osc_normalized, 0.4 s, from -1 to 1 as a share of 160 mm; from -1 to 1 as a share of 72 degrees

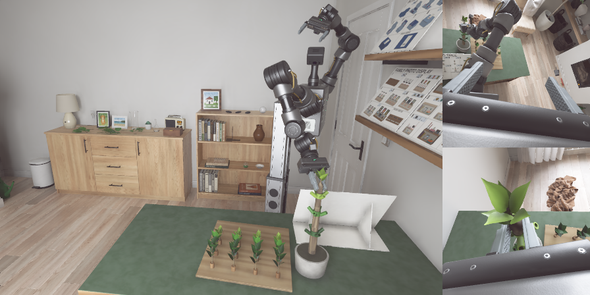R 197 -748 1178, 41 -67 -62, -85 -53 0, 21. L 30 -178 1772, -32 -74 -59, -93 13 35, 110. Base. Camera 248 -1785 1627, -39 87 -29, 91 41 1

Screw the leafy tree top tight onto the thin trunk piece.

[-0.003, -0.006, 0.001, -0.006, 0.001, 0.352, 0.39, 0.000, 0.000, 0.000, 0.000, 0.000, 0.000, -1.00, 0.000, 0.000, 0.000]
